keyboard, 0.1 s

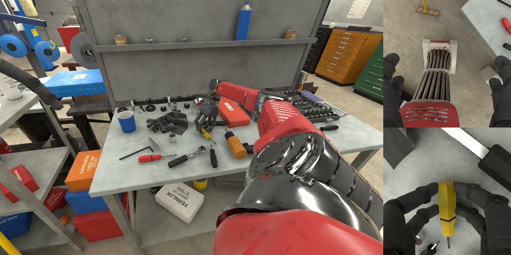R 58 535 705, -29 94 -18, 81 34 49, 16, tips 18 -17 146, 18 15 146, -18 18 145, -18 -18 146. L -312 152 230, 0 100 0, 55 0 83, 126, tips 18 74 147, 18 -74 147, -18 -74 147, -18 74 147. Camera 554, 0 59 80, 100 0 0

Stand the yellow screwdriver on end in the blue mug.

R> r5 x16 thumb 0 1 -1 index 0 -1 -1 middle 0 -1 -1 ring 0 2 -1
